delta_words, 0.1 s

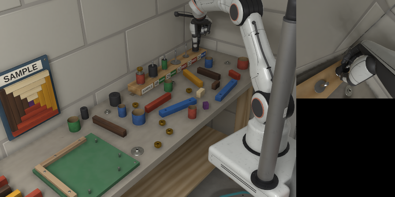R 224 747 1725, -1 100 1, 22 -1 98, 28, tips 20 42 176, 34 91 178, 9 91 177, -15 61 79, -31 59 72. Base. Camera 832, -3 54 84, 100 5 0

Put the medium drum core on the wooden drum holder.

R away 1 tipaway 0 open 1t500499500i500501500m500501500r500500500l501499500 B500500500
